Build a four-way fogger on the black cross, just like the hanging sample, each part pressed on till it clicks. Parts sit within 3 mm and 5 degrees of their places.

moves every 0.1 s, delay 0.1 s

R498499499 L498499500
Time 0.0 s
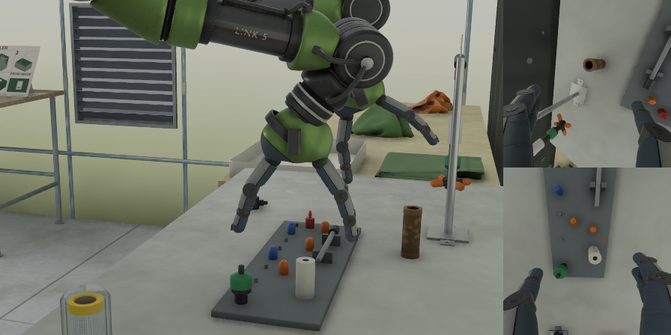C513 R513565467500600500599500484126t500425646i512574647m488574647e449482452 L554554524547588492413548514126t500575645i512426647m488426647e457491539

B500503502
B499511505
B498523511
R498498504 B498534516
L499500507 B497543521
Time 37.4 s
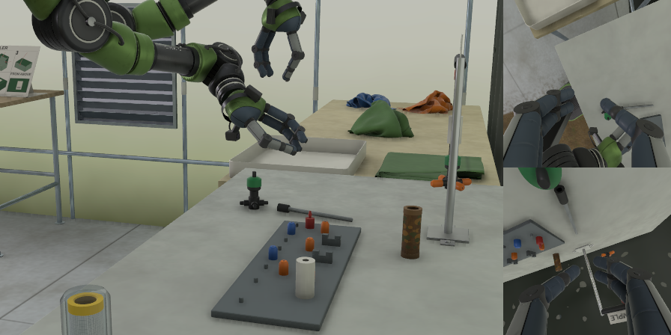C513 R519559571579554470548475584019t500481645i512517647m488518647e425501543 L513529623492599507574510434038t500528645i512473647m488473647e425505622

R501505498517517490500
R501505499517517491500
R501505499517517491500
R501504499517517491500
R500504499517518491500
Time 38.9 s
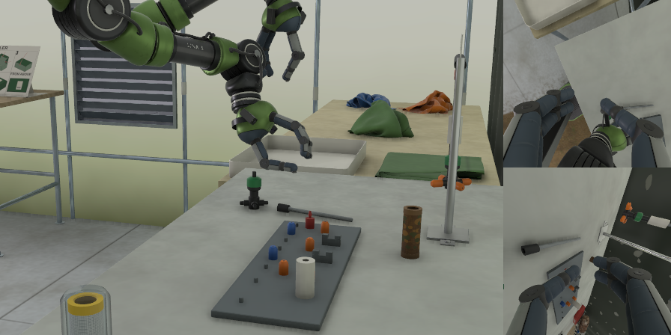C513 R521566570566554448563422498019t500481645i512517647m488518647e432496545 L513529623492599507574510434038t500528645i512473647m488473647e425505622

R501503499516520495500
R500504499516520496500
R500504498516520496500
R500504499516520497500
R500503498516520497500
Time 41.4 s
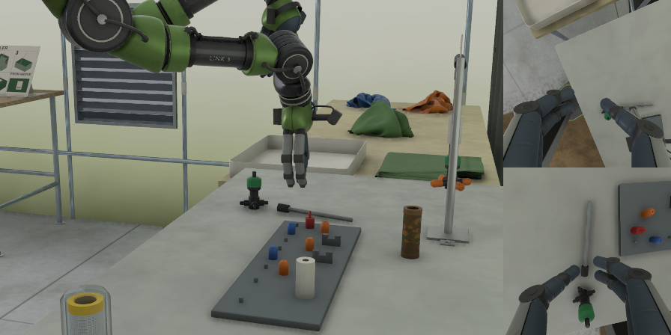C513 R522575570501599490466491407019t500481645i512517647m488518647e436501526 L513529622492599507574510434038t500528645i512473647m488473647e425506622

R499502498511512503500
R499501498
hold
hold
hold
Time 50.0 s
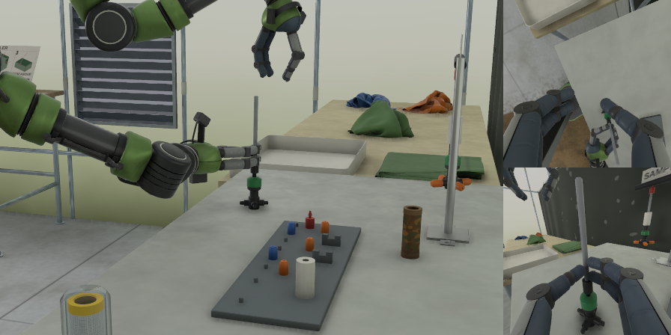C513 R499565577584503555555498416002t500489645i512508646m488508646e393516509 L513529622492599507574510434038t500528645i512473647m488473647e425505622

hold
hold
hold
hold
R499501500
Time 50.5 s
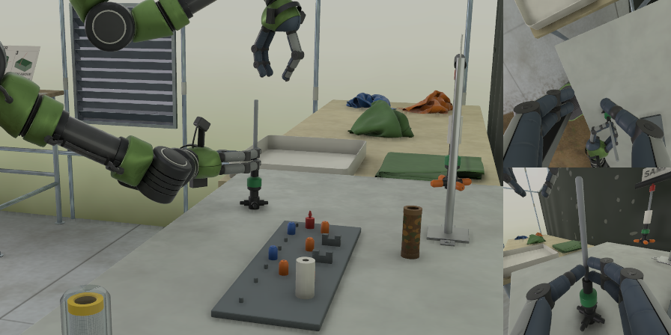C513 R499566577584503555555498417002t500489645i512508646m488508646e394516509 L513529622492599507574510434038t500528645i512473647m488473647e425505622

R498500500t500508497i500493497m500492497
R498499499t500503499i500498499m500497499
Rt500499500i500501500m500501500
Rt500498500i500502500m500502500
Rt500497500i500503500m500503500
Rt500496500i500504500m500504500
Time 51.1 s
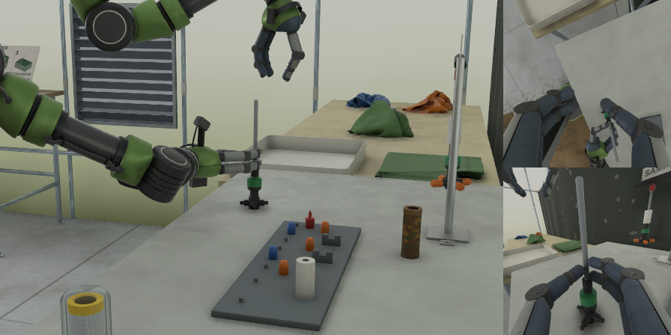C513 R499566577584503555555498417006t500487645i512511646m488510647e394516509 L513529622492599507574510434038t500528645i512473647m488473647e425505622

Rt500494500i500506500m500508500
Rt500496500
Ri500504500m500505500
hold
R498499500
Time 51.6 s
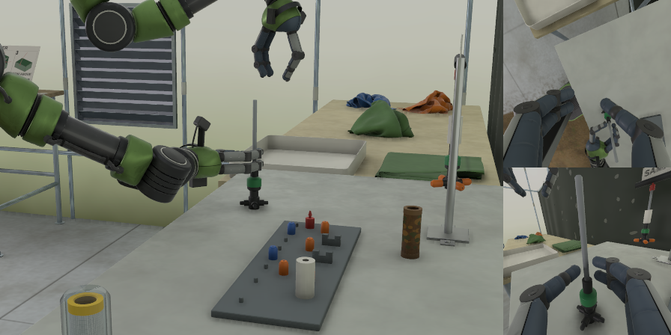C513 R499566577584503555555498417018t500482645i512517646m488517647e394516509 L513529622492599507574510434038t500528645i512473647m488473647e425505622

R493499496
R488499493
R484499489
R482499489
R486499491
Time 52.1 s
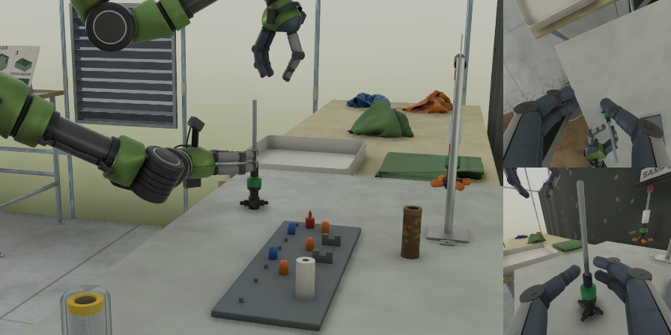C513 R495566574583503555555498417018t500482645i512517646m488518647e389516508 L513529622492599507574510434038t500528645i512473647m488473647e425505622

hold
R497499498
hold
hold
hold
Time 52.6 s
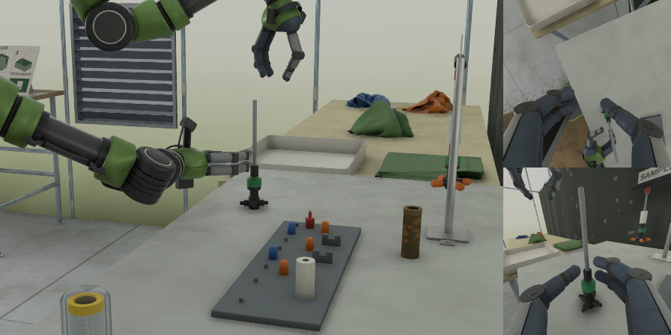C513 R493566573583503555555498417018t500482645i512517646m488518647e387516507 L513529622492599507574510434038t500528645i512473647m488473647e425505622

R502499494497497499500t500495500i500505500m500504499
R506499487494494498500t500490500i500510500m500509499
R513498478489489497500m500509500
R517499471486486496500
R520499466483484496500
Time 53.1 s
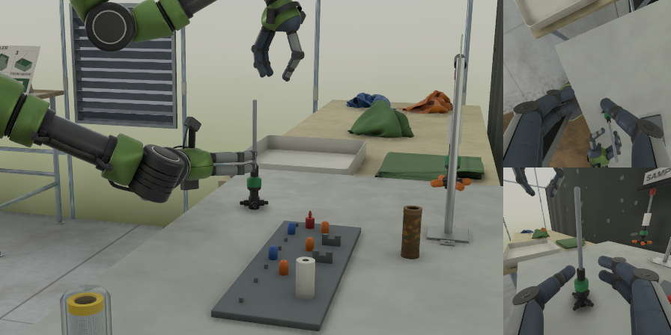C513 R496565568578506562563488423036t500473645i512526646m488526646e390516508 L513529622492599507574510434038t500528645i512473647m488473647e425505622

R520500464482483496500
R520499464482483496500
R519499464482483495500
R519499464482483495500
R519498464482483495500
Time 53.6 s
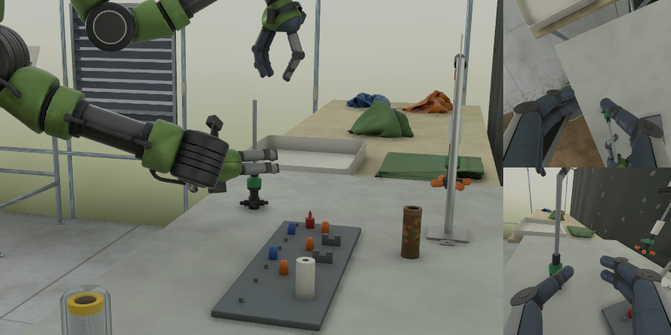C513 R504566554562519576577467445038t500472645i512527646m488527647e404515506 L513529622492599507574510434038t500528645i512473647m488473647e425505622

R519498464482483496500
R519498465482483496500
R517498465481483496500
R516498464481483495500
R515498464482483495500
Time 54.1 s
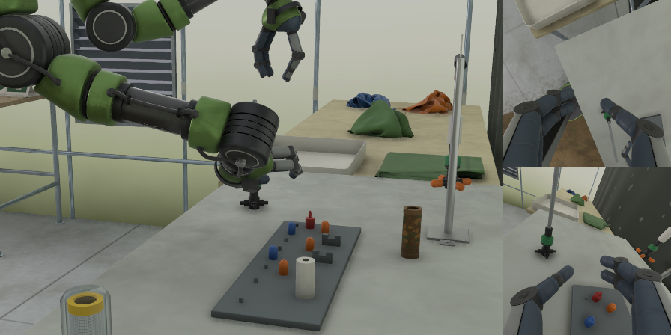C513 R511566540545536582584452475038t500472645i512527646m488527647e420510502 L513529622492599507574510434038t500528645i512473647m488473647e425505622

R515497464482483495500
R513497464482483496500
R512497463482483496500
R510498463482483495500
R509498463482483495500
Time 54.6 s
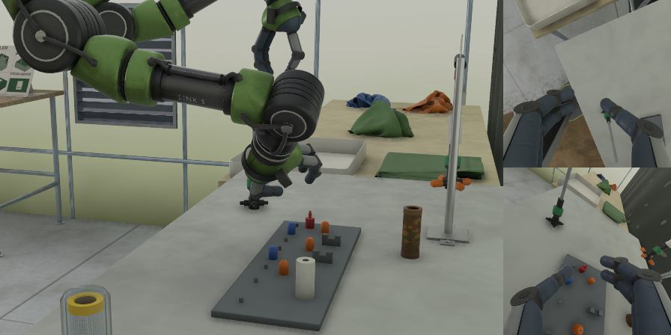C513 R516566526530551581583445505038t500472645i512527646m488527647e431505499 L513529622492599507574510434038t500528645i512473647m488473647e425505622

R508498463482483495500
R507497462482483495500
R505497462482483495500
R504497462481483495500
R502498463481483495500
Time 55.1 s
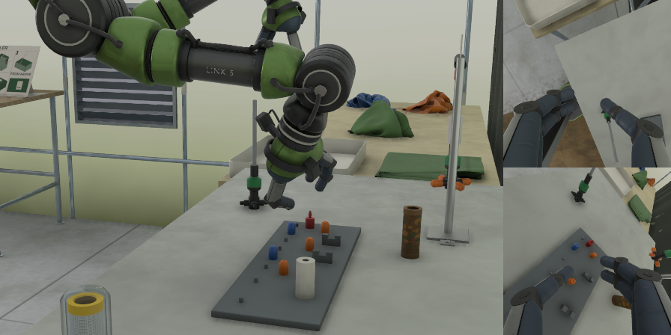C513 R519566509514570570573445541038t500472645i512527646m488527647e441499496 L513529622492599507574510434038t500528645i512473647m488473647e425506622

R502498463482483495500
R500498463482483496500
R499498463482483496500
R498498463482483495500
R497498463482483495500
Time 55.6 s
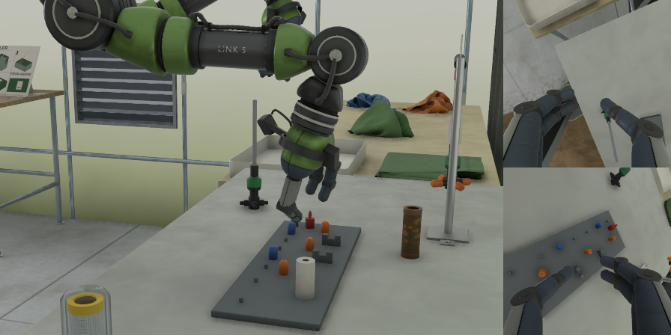C513 R519566493504585552556455569038t500472645i512527646m488527647e443498495 L513529622492599507574510434038t500528645i512473647m488473647e425506622

R496498463482483495500
R496498464481483495500
R496499464481483495500
R495499464482483495500
R495499463482483495500
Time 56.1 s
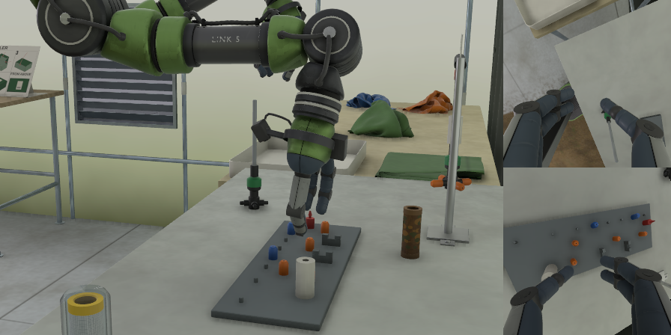C513 R518566478501595530535472589038t500472645i512527646m488527647e439500496 L513529622492599507574510434038t500528645i512473647m488473647e425506622

R495499464482483495500
R496499470485486496500
R497498478488489497500
R497499487
hold
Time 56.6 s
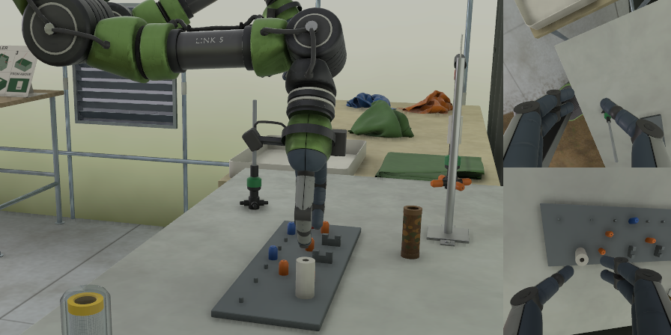C513 R517566466501599512516488598038t500472645i512527646m488527647e434503497 L513529622492599507574510434038t500528645i512473647m488473647e425506622

hold
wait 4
R499499501
R499499502
hold
hold
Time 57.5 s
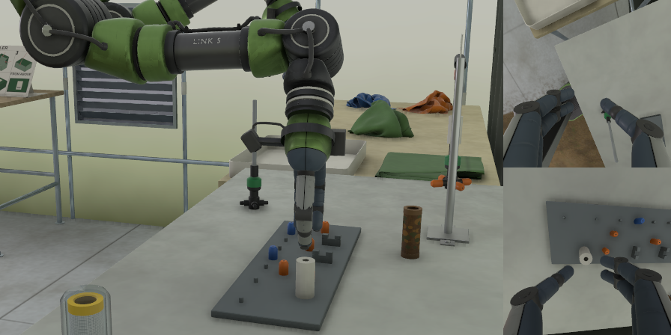C513 R516566466502599511515489598038t500472645i512527646m488527647e434504497 L513529622492599507574510434038t500528645i512473647m488473647e425506622

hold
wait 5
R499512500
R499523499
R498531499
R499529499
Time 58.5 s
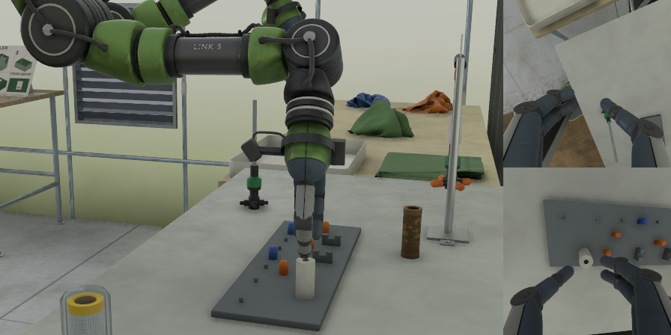C513 R516571466501599511515489598038t500472645i512527646m488527647e434503497 L513529622492599507574510434038t500528645i512473647m488473647e425506622

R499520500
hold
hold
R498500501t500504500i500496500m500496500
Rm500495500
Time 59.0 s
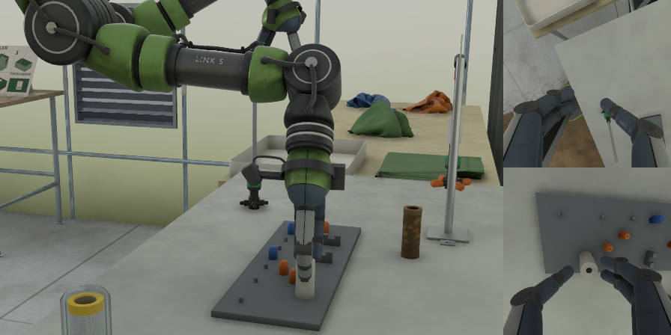C513 R517577466502599511515489598037t500472645i512527646m488526647e435503496 L513529622492599507574510434038t500528645i512473647m488473647e425506622

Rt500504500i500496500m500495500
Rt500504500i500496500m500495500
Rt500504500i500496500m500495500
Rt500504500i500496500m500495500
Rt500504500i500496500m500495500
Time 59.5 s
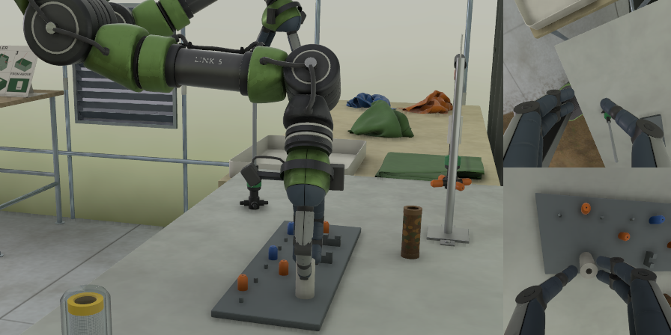C513 R516577466502599511515489598024t500479645i512520646m488519647e435503496 L513529622492599507574510434038t500528645i512473647m488473647e425506622

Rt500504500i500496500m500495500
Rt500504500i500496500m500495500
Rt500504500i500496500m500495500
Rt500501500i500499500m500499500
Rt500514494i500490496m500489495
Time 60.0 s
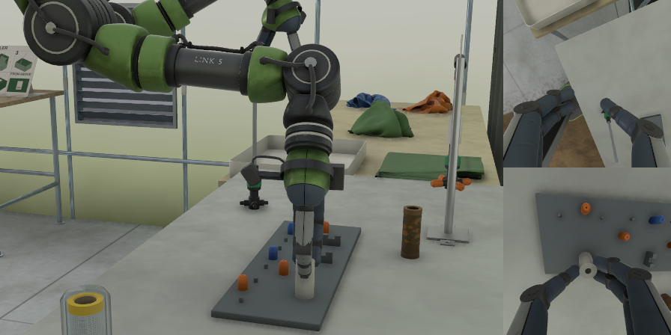C513 R516577466502599511515489598017t500482646i512517647m488515647e435503496 L513529622492599507574510434038t500528645i512473647m488473647e425505622

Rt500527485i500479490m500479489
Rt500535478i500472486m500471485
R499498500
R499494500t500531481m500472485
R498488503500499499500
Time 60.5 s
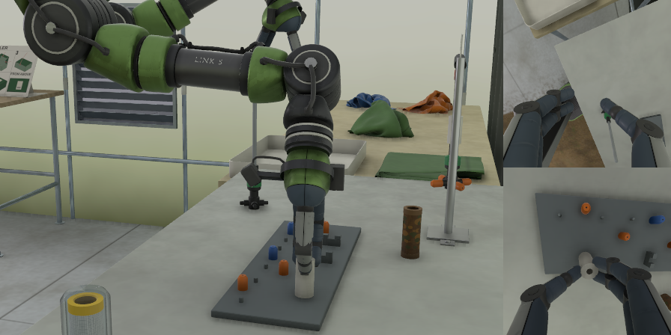C513 R516576466502599511515489598012t500486643i512516646m488514646e435503496 L513529622492599507574510434038t500528645i512473647m488473647e425506622

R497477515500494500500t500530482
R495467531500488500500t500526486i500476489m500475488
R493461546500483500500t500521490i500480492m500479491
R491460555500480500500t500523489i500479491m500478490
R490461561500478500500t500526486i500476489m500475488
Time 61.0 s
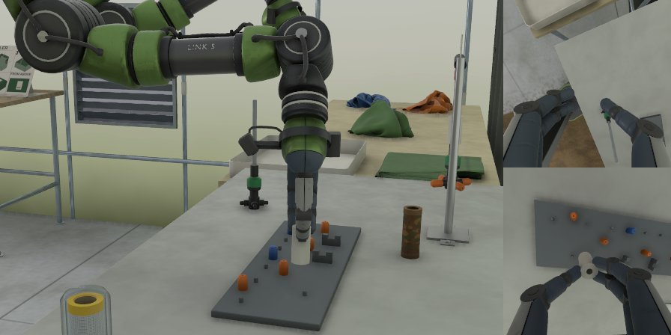C513 R515566475501599511503489599012t500485643i512516646m488514646e431505500 L513529622492599507574510434038t500528645i512473647m488473647e425506622

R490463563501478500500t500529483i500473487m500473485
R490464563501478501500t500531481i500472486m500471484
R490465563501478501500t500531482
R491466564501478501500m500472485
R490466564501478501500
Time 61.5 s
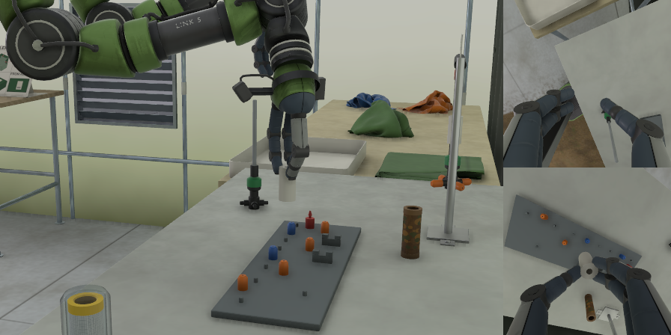C513 R512550503496599510470489595012t500486643i512516646m488514646e423509509 L513529622492599507574510434038t500528645i512473647m488473647e425505622

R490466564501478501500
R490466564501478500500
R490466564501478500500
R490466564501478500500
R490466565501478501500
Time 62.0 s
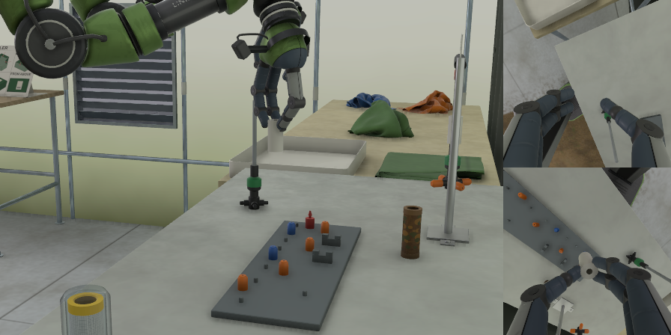C513 R508537529493599509442489581012t500486643i512516646m488514646e423509517 L513529622492599507574510434038t500528645i512473647m488473647e425505622

R491466565501478501500
R491467565501478501500
R490468565501478500500t500526487i500476489m500475488
R490470565501478500500t500521490i500480491m500479490
R489473566501478500500
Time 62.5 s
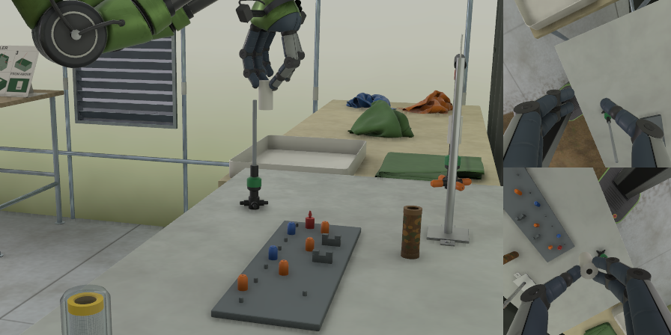C513 R505524555490599507421488560012t500485644i512516646m488513646e427505527 L513529622492599507574510434038t500528645i512473647m488473647e425505622

R489479568501478501500t500521490
R490487567501479501500
R492499553501482501500
R494510536501486500500
R496511518t500525488i500477490m500477489
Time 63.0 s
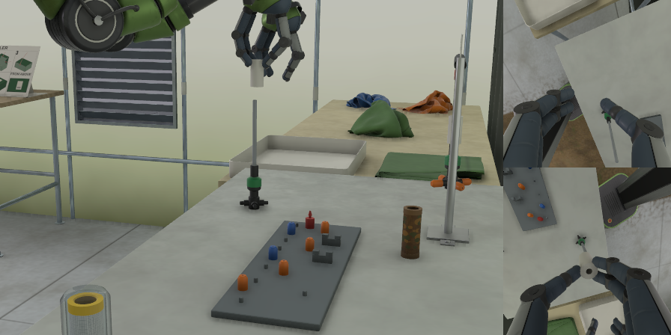C513 R502520579487599504408486536012t500485644i512516646m488513646e430501538 L513529623492599507574510434038t500528645i512473647m488473647e425505622

R497507507501496500500t500524488i500478490
Rt500521490i500480491m500479490
R498501499501499500500
R499500499
hold
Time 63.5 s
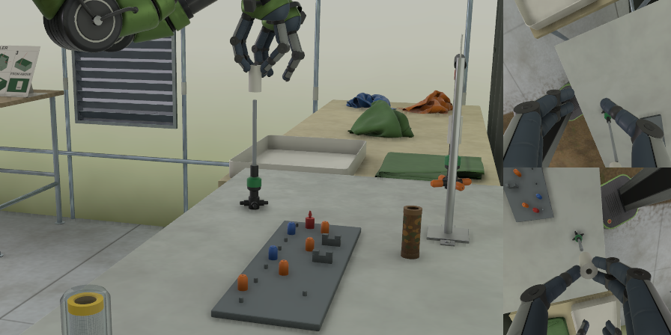C513 R502522581487599505406486532012t500485644i512516646m488513646e429501538 L513529622492599507574510434038t500528645i512473647m488473647e425505622

hold
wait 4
R498501496
R498503492
R498506489501500499500
R498508488
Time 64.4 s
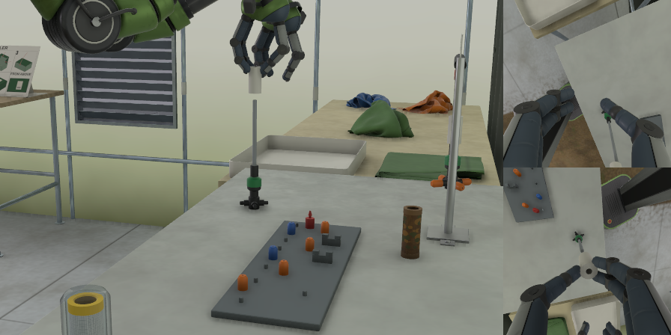C513 R502523580487599505406486532012t500485644i512516646m488513646e428502537 L513529623492599507574510434038t500528645i512473647m488473647e425505622

R498511490
R498512494
R499510497
R499507499
hold
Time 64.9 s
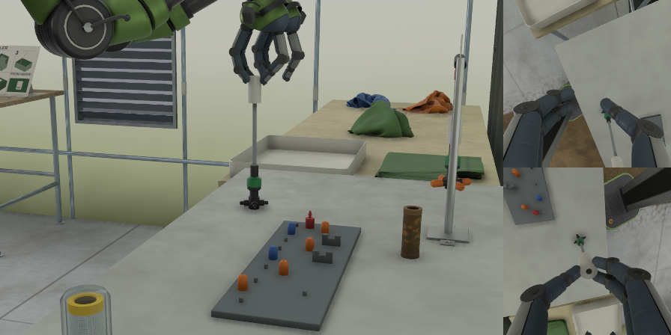C513 R501528578488599505406487532012t500485644i512516646m488513646e426504534 L513529622492599507574510434038t500528645i512473647m488473647e425505622

hold
hold
R499500499
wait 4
R499499498
hold
hold
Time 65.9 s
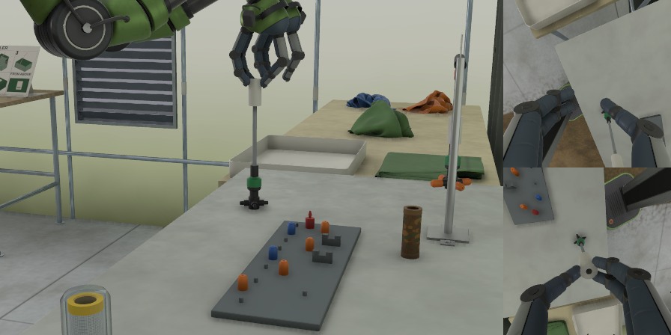C513 R502528578488599505406487532012t500485644i512516646m488513646e426504534 L513529623492599507574510434038t500528645i512473647m488473647e425505622

R498509499
R498520499
R498535499
R499545499
R499551499
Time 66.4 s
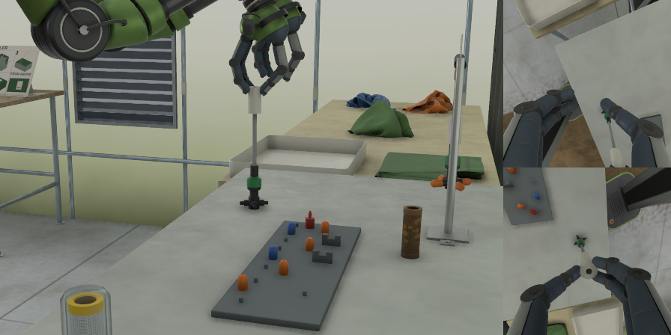C513 R501535577488599505406487532012t500485644i512516646m488513646e424505532 L513529623492599507574510434038t500528645i512473647m488473647e425505622

R499553499t500520491
R499548499t500524489i500477489m500476488
R499541499t500527486i500474487m500473486
R499532499t500530483i500472485m500471484
R499525499500500500500t500529485i500474487m500473486
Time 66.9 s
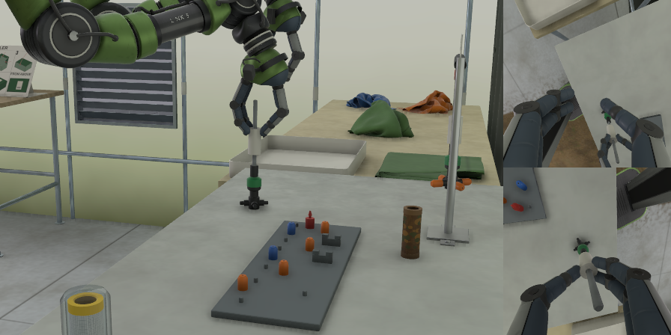C513 R502554578487599505406486532012t500485644i512515645m488513646e422507531 L513529622492599507574510434038t500528645i512473647m488473647e425505622

R499520499t500523489i500479490m500478489
R498520499t500522490
R497522498t500528484i500478490m500477489
R497523497t500531481i500476489m500475487
Rt500531481i500474488m500473487
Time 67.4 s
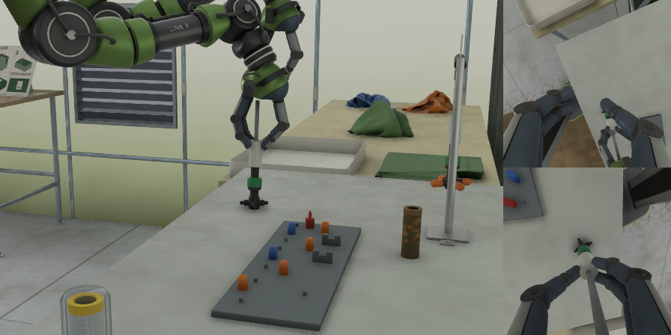C513 R502559578489599506406487532011t500486643i512516645m488514645e422506531 L512528622493599507574510434038t500528645i512473647m488473647e425505622

R498518497t500529483
R497510497
R496502497
R496501497
R497501498
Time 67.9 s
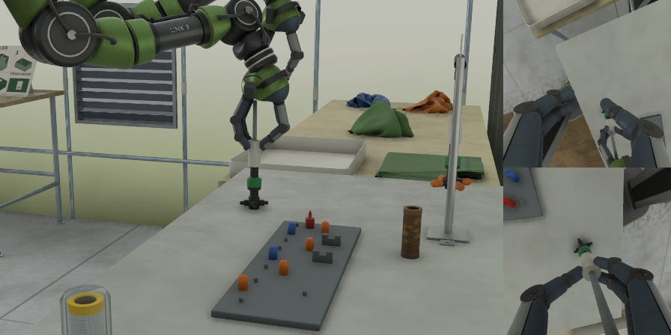C513 R502559578487599506406486531011t500488641i512517645m488516646e422507531 L513529622492599507574510434038t500528645i512473647m488473647e425505622

hold
hold
hold
hold
Rt500527485i500473488m500472487
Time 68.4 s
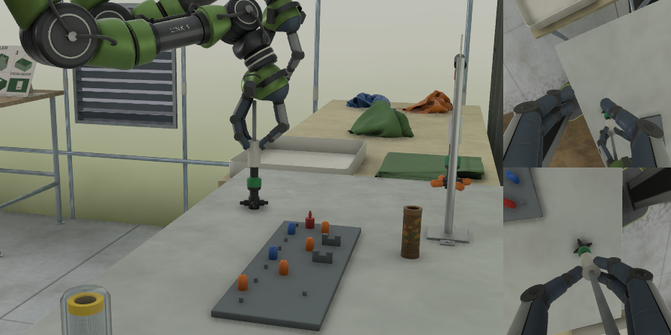C513 R502559578488599506406486532011t500488641i512517645m488516646e421507531 L513529622492599507574510434038t500528645i512473647m488473647e425505622

Rt500514494i500487496m500486495
Rt500499500i500500501m500500501
Rt500499500i500501500m500501500
Rt500497500i500503500m500503500
Rt500497500i500504500m500504500
Rt500491502i500507500m500509500
Rt500487503i500508500m500510500
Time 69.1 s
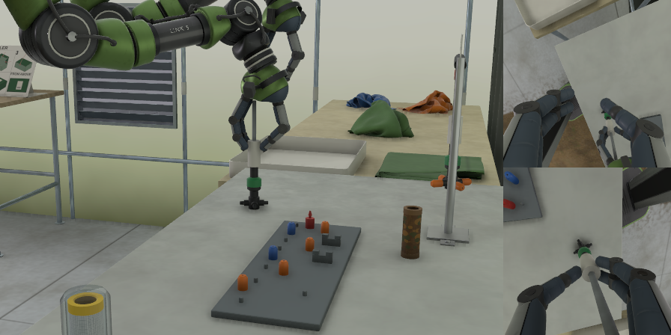C513 R502560577487599505406486532021t500483642i512522646m488521647e421507530 L513529622492599507574510434038t500528645i512473647m488473647e425505622

Rt500490503i500505500m500507500
Rm500503500
Rt500498501
R499495499
R499489499
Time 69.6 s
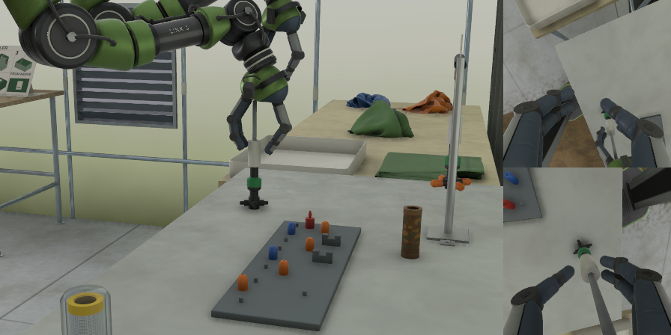C513 R502560577487599505406486532037t500473645i512527646m488527647e421507530 L513529623492599507574510434038t500528645i512473647m488473647e425505622

R499476499
R499462499
R499450499
R498443499
R498447499
